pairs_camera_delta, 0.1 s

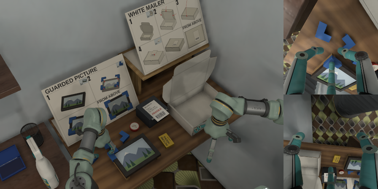R 285 195 1185, 1 67 74, -97 17 -15, 142, tips 0 -82 147, 71 41 147, -71 41 147. L -176 249 1296, 1 67 74, -30 -70 64, 48, tips 0 30 147, 26 -15 147, -33 -15 150. Base. Camera 2056, 0 -67 -75

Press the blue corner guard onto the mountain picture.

R: position x=+0 y=+0 z=-1 | L: position x=-47 y=+12 z=-9 rotation rx=+0.2 ry=+4.8 rz=+6.0 grip=+6 thumb thumb_x=+0 thumb_y=+0 thumb_z=+0 index index_x=+0 index_y=+0 index_z=+0 middle middle_x=-4 middle_y=-5 middle_z=+0 | base forward=+0 left=+0 turn_left=+0.0
